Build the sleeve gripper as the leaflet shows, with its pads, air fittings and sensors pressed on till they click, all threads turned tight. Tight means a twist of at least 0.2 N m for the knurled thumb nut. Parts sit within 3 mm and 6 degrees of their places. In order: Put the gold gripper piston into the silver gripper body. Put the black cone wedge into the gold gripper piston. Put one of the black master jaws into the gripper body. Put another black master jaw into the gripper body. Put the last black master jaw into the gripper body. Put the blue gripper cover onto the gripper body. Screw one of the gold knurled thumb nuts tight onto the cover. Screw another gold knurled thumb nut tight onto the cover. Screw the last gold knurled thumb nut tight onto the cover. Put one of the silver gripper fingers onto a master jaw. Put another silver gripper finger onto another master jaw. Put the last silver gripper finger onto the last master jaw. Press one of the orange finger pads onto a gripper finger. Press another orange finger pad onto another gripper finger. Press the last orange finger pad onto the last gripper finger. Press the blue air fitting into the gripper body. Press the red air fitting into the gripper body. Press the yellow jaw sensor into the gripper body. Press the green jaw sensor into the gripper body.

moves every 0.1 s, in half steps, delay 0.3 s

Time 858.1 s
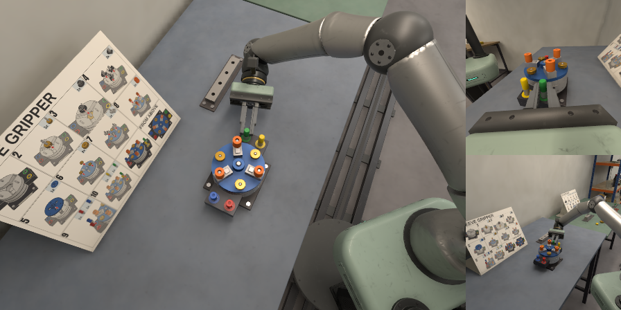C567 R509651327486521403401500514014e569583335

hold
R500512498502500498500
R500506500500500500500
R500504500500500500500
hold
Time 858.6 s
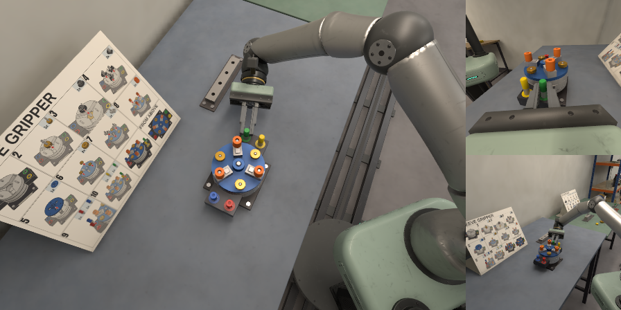C567 R509652327486523404401500514014e569583334

hold
R500500500498500500500
R500496500
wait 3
R500496500498500502510
R500496500498500502508
hold
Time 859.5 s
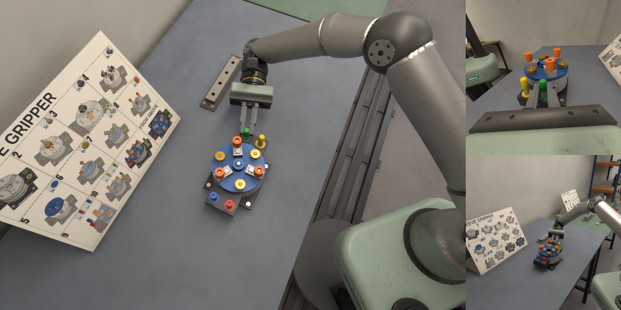C567 R509652327486522403401500514014e569583334

hold
hold
hold
R500464500
R502426500502500498513
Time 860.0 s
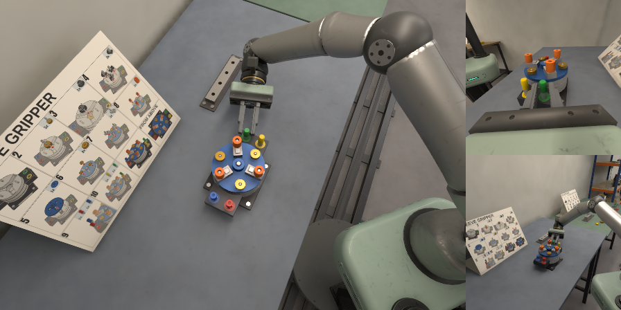C567 R509651327486521403401499514022e569583335

R509402506523500496500
R520394514546500493540
R544400527559500491500
R564422539558500493506
R564462539544500495500
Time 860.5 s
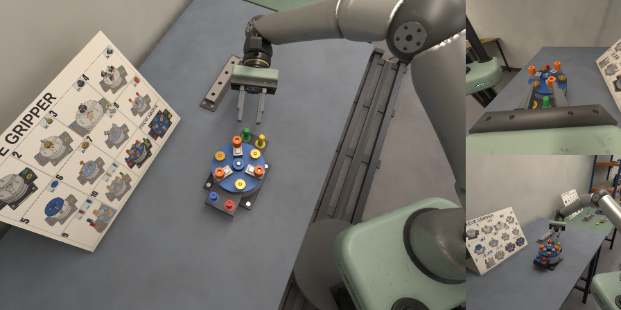C567 R511634328487533406401500514049e572571330

R549496528527500495500
R525510517513500496500
hold
hold
hold
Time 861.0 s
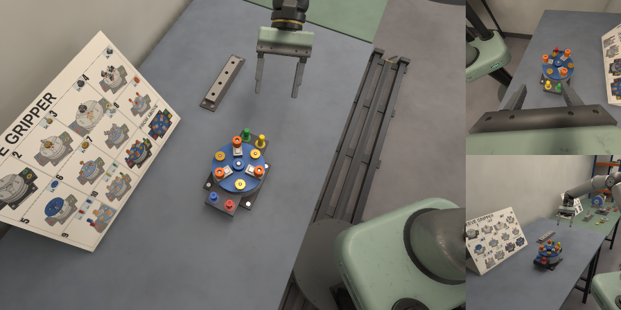C567 R525622336489568427401500515070e583546314

hold
hold
hold
hold
hold
